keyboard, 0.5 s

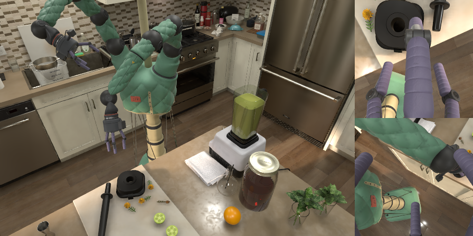R -393 442 1004, 81 55 -18, -5 -24 -97, 102. L -307 796 807, 9 86 -50, -78 -25 -58, 70. Camera 1013, -1 61 79, 100 2 0

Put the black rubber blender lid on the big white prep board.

L> a1 r3
